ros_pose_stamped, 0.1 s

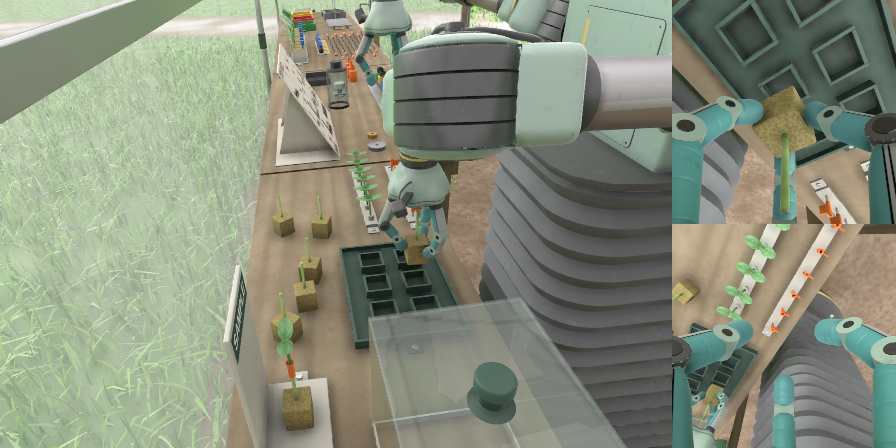R 352 -347 291, 0 0 -100, -100 -1 0, 54, tips 0 -35 146, 30 18 147, -30 18 147. L 365 -5 103, -1 1 -100, 100 -2 -1, 37, tips 0 25 145, 24 -13 146, -24 -13 146. Base. Camera 520 596 539, -3 -84 -54, -99 8 -7
right_pose: {position: {x: 0.3518, y: -0.3473, z: 0.2910}, orientation: {x: -0.712, y: 0.702, z: 0.002, w: 0.000}}
right_gripper: {position: 0.0542}
right_thumb: {thumb_x: 0.0000, thumb_y: -0.0350, thumb_z: 0.1462}
right_index: {index_x: 0.0304, index_y: 0.0177, index_z: 0.1469}
right_middle: {middle_x: -0.0304, middle_y: 0.0177, middle_z: 0.1469}
left_pose: {position: {x: 0.3654, y: -0.0052, z: 0.1030}, orientation: {x: -0.715, y: -0.699, z: 0.000, w: 0.004}}
left_gripper: {position: 0.0370}
left_thumb: {thumb_x: 0.0000, thumb_y: 0.0252, thumb_z: 0.1453}
left_index: {index_x: 0.0239, index_y: -0.0129, index_z: 0.1460}
left_middle: {middle_x: -0.0238, middle_y: -0.0130, middle_z: 0.1459}
base: {forward: 0.0000, left: 0.0000, turn_left: 0.000}

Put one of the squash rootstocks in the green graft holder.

right_gripper: {position: 0.0537}
right_thumb: {thumb_x: 0.0000, thumb_y: -0.0347, thumb_z: 0.1462}
right_index: {index_x: 0.0301, index_y: 0.0173, index_z: 0.1461}
right_middle: {middle_x: -0.0301, middle_y: 0.0174, middle_z: 0.1461}
left_pose: {position: {x: 0.3646, y: -0.0051, z: 0.0718}, orientation: {x: -0.703, y: -0.711, z: -0.003, w: 0.002}}
left_gripper: {position: 0.0220}
left_thumb: {thumb_x: 0.0000, thumb_y: 0.0226, thumb_z: 0.1447}
left_index: {index_x: 0.0160, index_y: -0.0108, index_z: 0.1432}
left_middle: {middle_x: -0.0160, middle_y: -0.0107, middle_z: 0.1432}
base: {forward: 0.0001, left: 0.0001, turn_left: 0.000}
